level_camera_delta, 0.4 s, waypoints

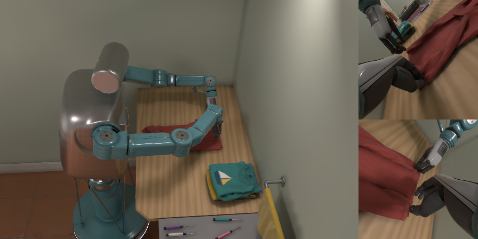R 217 1385 1282, 13 96 -23, 22 20 95, 31, tips 15 24 124, 21 70 125, 4 70 125. L 197 1435 1440, 0 100 0, -23 0 97, 0, tips 17 -41 123, 22 -55 125, 4 -52 124. Base. Camera 2220, 1 71 71, 100 -2 0

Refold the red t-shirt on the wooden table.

R498488487510509502502t500500500i500500500m500501500 L501488500501500500500t500487495i499510496m500500499 B500500500
